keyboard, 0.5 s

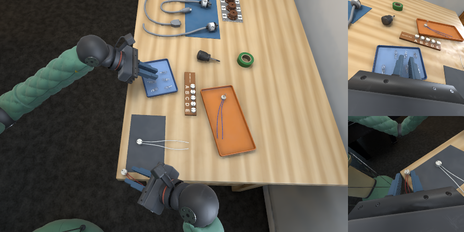R -61 601 93, -75 55 36, 44 0 90, 26. L -18 599 439, 85 53 6, 7 0 -100, 14. Camera 643, 8 90 42, 100 -9 0

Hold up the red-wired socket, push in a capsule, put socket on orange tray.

R> a5 f10 w1 e2
